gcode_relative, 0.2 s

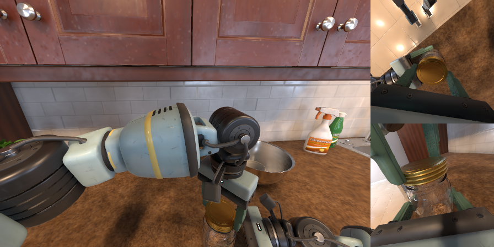R 425 -108 963, 25 95 -21, 97 -25 1, 81. L 422 -115 1044, 0 0 -100, 77 64 0, 72. Camera 209 -9 1344, 93 -10 -34, -10 -99 0

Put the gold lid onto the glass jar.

T1 G91 G1 X0.0 Y0.0 Z0.0 A0.0 B0.0 C0.0 S71.1
T2 G91 G1 X0.1 Y0.3 Z-0.3 A0.0 B0.0 C0.0 S89.9
